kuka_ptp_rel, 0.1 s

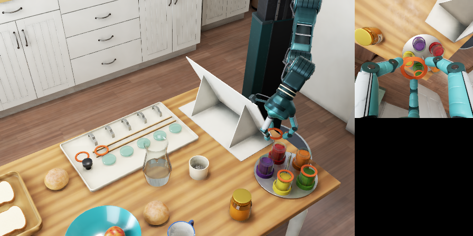R joints 33 68 57 -22 -91 -151, 577 -375 240, 0 0 -100, -35 94 0, 52, tips 0 -34 152, 30 17 152, -30 17 152. Torso joints 559. Base. Camera 1434 -984 1155, -73 22 -65, 29 96 0

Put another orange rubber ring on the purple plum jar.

PTP_REL {A1 0.00, A2 0.02, A3 -0.11, A4 -0.02, A5 0.06, A6 0.00}
GRIP(37.2)
SET_base({forward -1.0, left 0.0, turn_left 0.16})
